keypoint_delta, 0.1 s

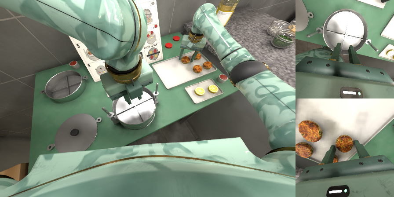R 232 416 488, 0 100 1, -96 0 29, 60. L -46 284 150, 1 100 1, 88 -1 47, 26. Base. Camera 436, 0 89 46, 100 0 0

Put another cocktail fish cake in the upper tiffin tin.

R499501500496500500505500498 L500477501500501499500501499 B500500500
